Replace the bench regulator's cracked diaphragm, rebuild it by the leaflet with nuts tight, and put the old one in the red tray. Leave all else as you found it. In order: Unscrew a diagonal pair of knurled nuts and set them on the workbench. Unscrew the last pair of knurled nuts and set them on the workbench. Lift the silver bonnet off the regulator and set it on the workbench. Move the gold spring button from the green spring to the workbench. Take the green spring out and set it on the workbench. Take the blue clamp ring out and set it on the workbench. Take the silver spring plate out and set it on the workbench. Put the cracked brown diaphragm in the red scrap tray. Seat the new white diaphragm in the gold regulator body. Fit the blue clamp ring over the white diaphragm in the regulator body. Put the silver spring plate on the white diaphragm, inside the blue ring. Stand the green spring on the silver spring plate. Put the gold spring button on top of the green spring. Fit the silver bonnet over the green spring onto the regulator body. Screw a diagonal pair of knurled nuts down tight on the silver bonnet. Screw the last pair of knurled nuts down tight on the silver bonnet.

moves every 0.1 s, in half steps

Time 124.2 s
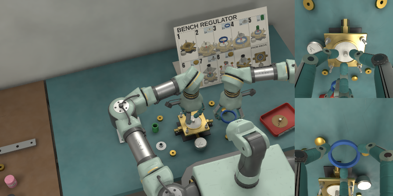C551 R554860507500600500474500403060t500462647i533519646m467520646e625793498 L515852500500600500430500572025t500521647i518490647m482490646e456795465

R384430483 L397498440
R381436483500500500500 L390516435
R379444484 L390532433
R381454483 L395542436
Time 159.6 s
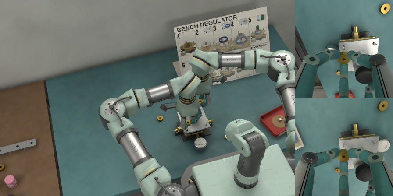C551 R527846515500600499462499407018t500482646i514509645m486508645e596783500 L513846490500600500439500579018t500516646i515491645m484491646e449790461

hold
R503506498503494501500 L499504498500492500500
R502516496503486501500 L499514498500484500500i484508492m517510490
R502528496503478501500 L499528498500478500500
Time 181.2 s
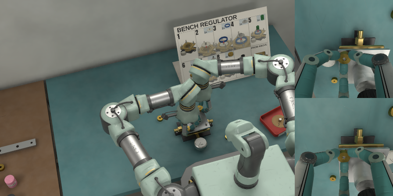C551 R527857515500600500462500407019t500483645i515507645m486510645e596789501 L513857490500600500438500579019t500518644i514491645m486491645e449796461

R499496498501648502500t500505498i490496495m508494496 L500496500500648500500t500491496i487509492m514508492
R500496500501636502500t500504499i492498497m506495497 L500496500500636500500t500493497i490507495m511506495
R502496499500560500500t500502499i497499499m502498499 L500496500500560500500t500498499i497502498m503502498
R502496499500470500500t500500499i501500500m500501500 L502496499502470499500t500501500i501500500m499500500e501516502
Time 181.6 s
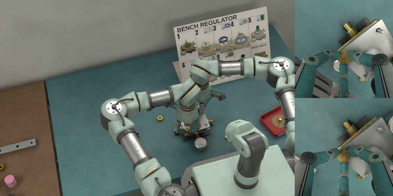C551 R527857515500600500417500445020t500482645i516508646m485510645e596792501 L512857490500600500494500600020t500519645i514491645m485490645e449791461

R502498499500396500500t500499500i501501500m499501500 L502498499502396499500t500502500i501500500
R499498498502362499500t500501500i499499500m501500500 L501498497500362500500t500499500i498501500m501502500
R501498497502352499500 L501498497500352500500
R501498497502364499500t500500502i501501501m497501501 L501498497500364500500t500501501i499500500m501501500
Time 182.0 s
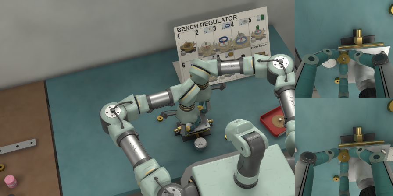C551 R527857515500600500473500404022t500481645i516510646m484510645e596789501 L513857490500600500430500571022t500519645i516491646m484490646e449796461

R502498499500442500500t500502499i496497498m503497498 L502498499500440500500t500497499i492504496m507505496
R502498499500530500500t500507497i489492494m510493495 L502498499500530500500t500491496i487508492m514509492
R501498497498604501500t500510495i486491492m513492493 L500498500500604500500t500492496i488507494m512509493
R501498497500638500500t500506497i489494495m509494496e504532502 L499496498500638500500t500494497i491505495m509507495
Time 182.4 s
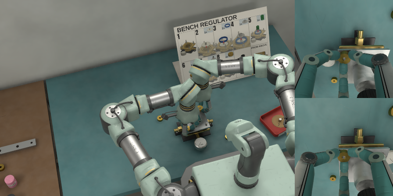C551 R527857515500600500471500404019t500482645i516508645m485509645e595788501 L513857490500600500431500572019t500518645i514491645m486491645e449797461

R502498499500648500500t500506497 L499496498501650502500t500493497i490507495m510507495
R502498499500636500500t500505498i491496496m507495497 L500496500501638502500t500494498i492506496m509506496
R502496499500560500500t500502499i497499499m503498499 L500496500500562500500t500498499i497502498m503502498
R500496500500470500500t500499500i501500500m499500500 L502496499500470500500t500501500i501500500m500499500
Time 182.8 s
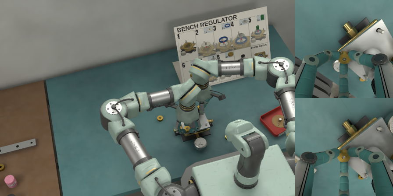C551 R527857515500600500417500445020t500482645i516508646m485510645e596793501 L512857490500600500494500600020t500519645i514490645m485490645e449791461

R502498499500396500500t500498500i502501500m498501500 L502496499502398499500i502500500m499499500
R501498497500362500500t500501500i500499500m500500499 L502498499500362500500t500499500i499501500m501501500
R501498497500352500500t500501500i499499500 L501498497500352500500
R501498497500364500500t500500501i501502501m498501501 L501498497500364500500t500503502i502499501m498500501
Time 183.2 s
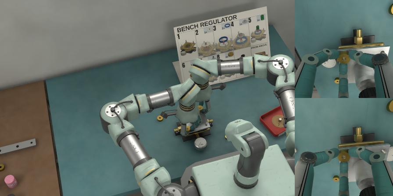C551 R527857515500600500473500404022t500481646i517510646m484510645e596789501 L513857490500600500430500571022t500519645i516491646m484489646e449796461

R502498499501440502500t500502499i495498498m504498499 L501498497500442500500t500499500i495503498m504504498
R502498499501530502500t500508496i489493494m510494495 L502498499500532500500t500493497i489506494m511508494
R501498497500604500500t500510495i486492492m513492493 L502498499500604500500t500488494i484509491m516510490
R501498497500636500500t500506497i490495495m509494495 L500498500500634500500t500494497i491505496m510506495
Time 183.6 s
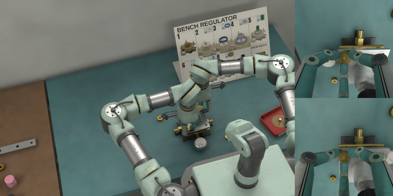C551 R527857515500600500462500407019t500483645i515508645m485509645e596789501 L513857490500600500439500579018t500518645i514491645m485491645e449796461

R499496498500638500500i490495495 L500496500500636500500t500493497i491507495m511506495
R499496498500622500500t500508497i488495494m511493495 L500496500500622500500t500492497i489509494m513507494
R500496500500586500500t500509496i486494493m512492493 L500496500502586499500t500491496i487510492m515508492
Rt500508497i487495495m510493495
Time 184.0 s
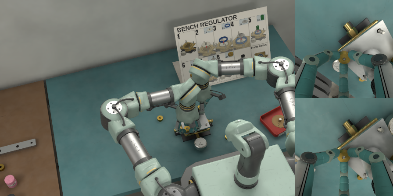C551 R527857515500600500415500447019t500482645i516508645m485509645e596792501 L513857490500600500496500600018t500518645i514491645m486491645e449791461

Rt500506498i490497496m507494496
Rt500506497i489497495m508494496
Rt500508496i487496493m510493494
Rt500510495i485495492m512492493
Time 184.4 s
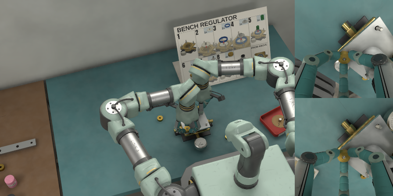C551 R527857515500600500413500451019t500482645i515508645m485509645e596793501 L513857490500600500501500600018t500518645i514491645m486491645e449790461

R502498499500480500500t500505498i492497497m506496497 L502496499501480502500t500495498i494505496m508504496
R502496499500448500500t500499500i500500501m500500501 L502496499501448502500t500501500i499500500m501500500e502522503
R502496499500408500500t500498500i502501500m499501500 L502496499500410500500t500502500i501499500m499499500
R499498498500378500500t500498500i502500500m499501500 L502498499500378500500t500502500i501499500m498500500
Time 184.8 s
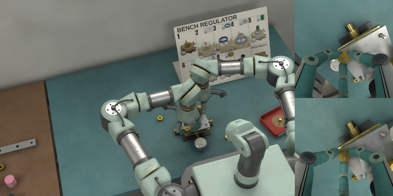C551 R527857515500600500431500427022t500481645i517510646m483509646e596791501 L513857490500600500472500596022t500520645i516490646m485489646e449792461

R501498497500360500500t500501500i500499499m501500499 L501498497500360500500t500499500i499500500m500502500
R501498497502352499500t500501500 L501498497500352500500
R503498498503400501500t500498501i500500501m499500501 L501498497500400500500t500502501i501500500m500501500
R501498497501488502500t500502499i494496497m505497498 L502498499500486500500t500498499i495503497m505504497
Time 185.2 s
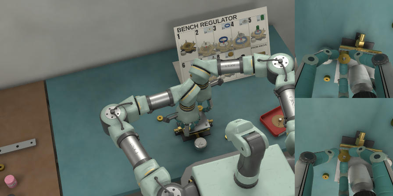C551 R527857515500600501493501400023t500480646i517510646m483510646e595787501 L513857490500600500417500556023t500521646i516490646m484490646e449798461

R501498497500572500500t500508496i487493493m512493494 L500498500500572500500t500492496i489507494m512508493
R501498497498624501500t500511495i484491491m516491491 L499498498500624500500t500493497i490506495m511507494
R501496497500644500500t500506498i490496496m509495496 L499496498500644500500t500494497i490507495
R501496497500650500500i489497495m509494495 L499496498500650500500t500493497i489508494m512506494
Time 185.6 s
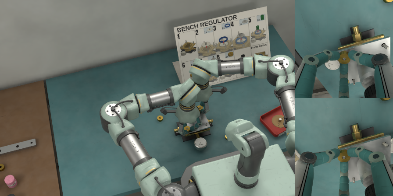C551 R527857515500600500436500423019t500482645i516507645m485509645e596790501 L513857490500600500465500594019t500518645i514491644m485492645e449795461

R501496497500602500500t500503499i494499498m505497498 Lt500496498i495504497m506503497
R502496499500514500500t500500499i499500500m500499500 L500496500502514499500t500500501i501500500m501500500
R502496499500428500500t500499500i501501500m499501500 L502496499502428499500t500501500i502499500m499499500
R502498499500376500500 L502496499500376500500t500501500i501500500
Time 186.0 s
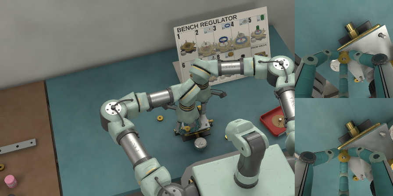C551 R527857515500600500430500428022t500481645i517508645m483510645e596791501 L513857490500600500473500596022t500519645i516490645m484490646e449792461

R499498498500356500500t500502499i499499499m502499499 L501498497500356500500t500499499i498501499m501502499
R501498497500350500500 L501498497500350500500i498501500
R501498497500398500500t500499501i499500500m501499500 L501498497500398500500t500501501i500501500m501501500
R501496497501486502500t500503499i492496497m507496497 L501498497500486500500t500496499i494505497m508505497
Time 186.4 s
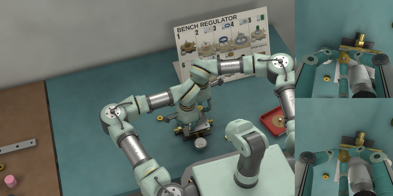C551 R527857515500600500493500400022t500481645i517509645m483509645e595787501 L513857490500600500417500556022t500520645i516490645m484490646e448798461

R501498497500572500500t500509496i486493493m513493493 L501498497500572500500t500491496i488508493m514509492
R501498497500624500500t500507497i490495495m510496495e504530502 L501498497501624502500t500494497i491505496m510506495
R501498497500644500500i491497496 L499498498501644502500t500493497i491506495m511506494
R501496497500650500500i490497496m509494496 L499496498500650500500t500492497i490507495m513507494
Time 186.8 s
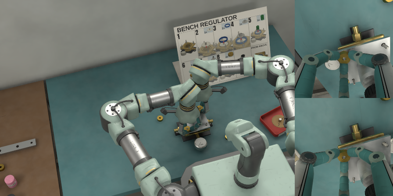C551 R527857515500600500436500423019t500482645i516507645m485509645e596790501 L513857490500600500465500594019t500518645i514491644m485492645e449794461

Rt500503499i495499498m504497498 L500496500500602500500t500496498i495504497m507503497
R501496497500514500500t500501500i499500500m500499500 L502496499500514500500t500501500i501500500m501500500
R502496499500428500500t500499500i501501500m499501500 L502496499500428500500m499500500
R502498499500376500500 L502498499500376500500t500501500
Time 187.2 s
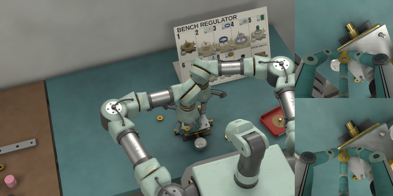C551 R527857515500600500430500428022t500481645i517508645m483509645e596792501 L513857490500600500473500596022t500520645i516490645m484490646e449791461

R499498498500356500500t500501499i499499499m502500499 L499498498500356500500t500499500i498501500m501502500
R501498497502350499500 L501498497500350500500t500502501i501499501m500500501e500548500
R501496497500398500500t500498501i499501500m501500500 L501498497500398500500t500497499i494503498m507504497
R502496499501486502500t500503499i493497497m506496497 L501498497500486500500t500492497i488507494m513508493
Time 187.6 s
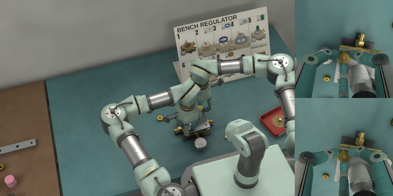C551 R527857515500600500493500400022t500480645i517509645m484510645e595788501 L513857490500600500417500556021t500519645i515491645m485490646e449798461

R501498497500572500500t500509497i487494494m512492494 L499498498500572500500t500489495i485509492m516510490
R501498497500624500500t500507498i490495496m509494496 L499498498501624502500t500491497i489506494m513509493
R501498497500644500500 L499498498501644502500t500491496i488508493m514509492
R500498500500650500500t500506497i489496495m510493495 L500496500500652500500
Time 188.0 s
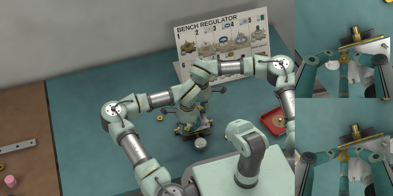C551 R527857515500600500436500423019t500482645i516507645m485509645e596790501 L513857490500600500465500594018t500518645i513491644m485491645e449794461

R502498499500602500500t500503498i494498497m505497497 L500496500500602500500t500495498i494505497m508504496
R502498499500514500500t500500499i500500499m500500499 L502496499500514500500t500500499i500501500m501500500
R502498499500428500500t500499500i501501500m499501500 L502496499502428499500t500502500i501499500m499499500
R502498499500376500500t500499500m499500500 L502498499502376499500i501499500m499500500
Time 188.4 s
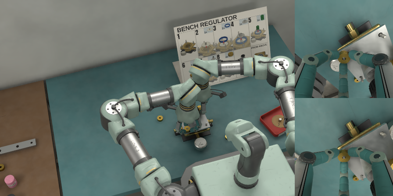C551 R527857515500600500430500428022t500481645i517508645m484510645e596791501 L513857490500600500473500596022t500520645i516490645m484489646e449792461

R499498498500356500500t500497501i501502501m499500501 L501498497500356500500t500499500i498500499m501502499
R501496497500350500500t500503499i493498498m506496498 L501498497500350500500i498501499
R501496497501398502500t500509497i487493494m513493494 L501498497500398500500t500503501i501500500m499500500
R502496499501486502500t500511495i485491492m515492492 L502498499500486500500t500498499i496504498m506504497
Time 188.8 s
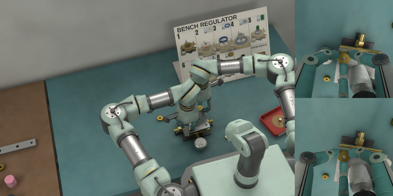C551 R527857515500600500493500400019t500482645i515510645m485508645e595787501 L513857490500600500417500556023t500521645i516490645m483490646e449797461

R502498499500572500500t500508497i489492494m511494494 L502498499500572500500t500492497i489507495m512508494
R501498497500624500500t500505498i492494496m509496496 L501498497500624500500t500489495i485509492m516510491
R502496499500646500500i491495496m508495496 L499498498500644500500
R502496499500650500500i490495495m509494495 L499498498500650500500i488509493
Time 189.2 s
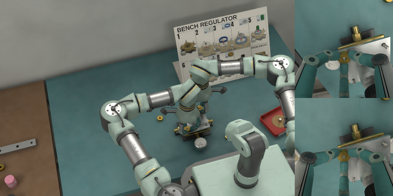C551 R527857515500600500436500423019t500482645i516509645m485509645e596790501 L513857490500600500465500594018t500518644i513490644m485492645e449793461

R502498499500602500500t500503499i494498498m505497498 L500496500500602500500t500495499i494505497m508504497
R502498499500514500500t500501500i499500500m500499500 L500496500500514500500t500500501i501500500m501500500
R502496499500428500500t500499500i501501500m499501500 L502496499500428500500t500502500i502499500m499499500
R502498499500376500500t500499500 L502498499500376500500e496540501
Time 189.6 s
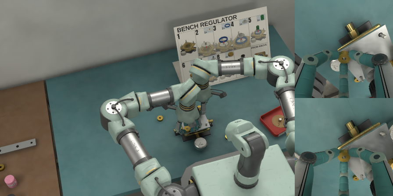C551 R527857515500600500430500429022t500481645i517510646m484509645e596791501 L513857490500600500473500596022t500520645i515490645m484490646e449791461

R499498498500356500500t500501499i499499499m502500499 L502498499500356500500t500499499i498501499m501502499
R499498496500350500500 L501498497500350500500t500502501i502501501m500500501
R501498497502398499500t500498501i500500501m500500501 L501498497501398502500t500497499i495504498m507504497
R502496499503486501500t500503500i494495498m505496498 L501498497501486502500t500492497i488508494m513507493
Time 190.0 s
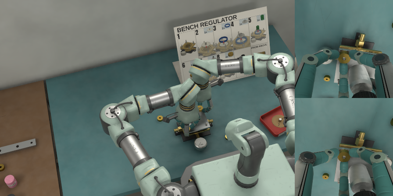C551 R527857515500600500493500400023t500480645i517511646m484510646e595787501 L513857490500600500417500556021t500519645i515491645m485490646e449798461

R501498497500572500500t500509497i488492494m512493494 L501498497500572500500t500489495i485509492m516510491
R501498497500624500500t500507497i490494495m510494495e504534502 L499498498500624500500t500490496i487507493
R501498497500644500500 L500498500500644500500m514509492
R501498497500650500500t500506497i489496495m509493495 L500496500500650500500t500492497i490507495m512507494
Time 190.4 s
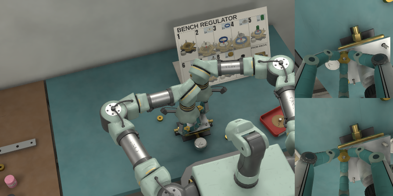C551 R527857515500600500436500423019t500482645i516508645m485509645e596790501 L513857490500600500465500594018t500518645i514491644m486491645e449794461

R502496499501602502500t500503499i494498498m505497498 L500496500500602500500t500496498i495504497m506504497
R502496499500514500500t500501500i500500501m500501500 L502496499500514500500t500501500i500501500m501500500
R502498499500428500500t500499500i501501500m499501500 L502498499500428500500t500502500i501500500m499500500
R502498499500376500500t500498500i502501500m498501500 L502498499502376499500
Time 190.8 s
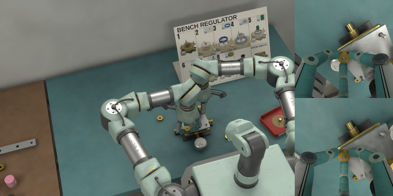C551 R527857515500600500430500428022t500481645i516509646m483510646e596792501 L513857490500600500473500596022t500520645i516491645m484490646e449791461

R499498498500356500500t500500499i500499499m501500499 L499498498500356500500t500498499i498501499m501502499
R501498497500350500500t500501500 L501498497500350500500t500498500
R501498497500398500500t500499501i499499500m501499500 L501498497500398500500t500503502i501499501m499500501
R502498499500486500500t500504499i492495497m507495498 L502498499500486500500t500499500i495502498m505504498
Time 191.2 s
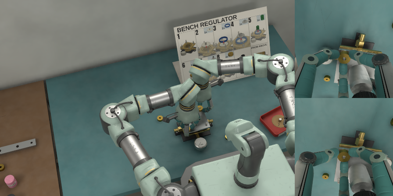C551 R527857515500600500493500400023t500480646i517509646m484510645e596788501 L513857490500600500417500556023t500521646i516491645m484489646e449797461

R501498497500572500500t500510496i486492493m513492494 L502498499500572500500t500493497i489506495m512509494
R501498497500624500500t500507497i490495495m510494495 L499498498500624500500t500490496i486508493m514509492
R502496499501638502500i490496495 L499496498500638500500t500494497i489507494m512506493
R502496499500634500500t500506497i489496495m509493495 L499496498500634500500t500493497i489508494m513506493
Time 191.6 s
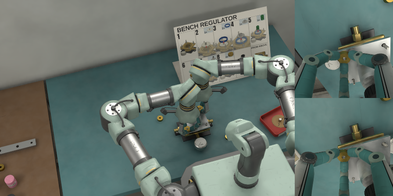C551 R527857515500600500437500422019t500482645i516507645m485509645e596790501 L513857490500600500464500593019t500518645i514491645m485492645e449793461

R502496499500606500500t500508497i487495494m511492494 L500496500500606500500t500491496i488510493m515507492
R500498500500566500500t500505497i489497495m508494495 L500496500502566499500
Rm508493495
Ri489498495 Li488510492
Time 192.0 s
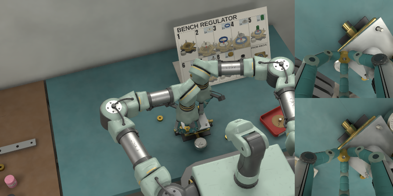C551 R527857515500600500413500450019t500482645i516507645m486510645e596793501 L513857490500600500500500600018t500518645i513491645m485492645e449790461

R502496499t500507497i487497494m509492494
Rt500508497i485497493m511491494 Lm516506492
R502496499500498500500t500507498i488497495m509493495 L502496499501498502500t500494497i491508494m512505494
R502496499500484500500t500502499i496499498m503497498 L502496499501486502500t500498499i497503498m504502498
R502498499500464500500t500499500i501500500m499500500 L502496499501466502500t500501500i501500500m499500500
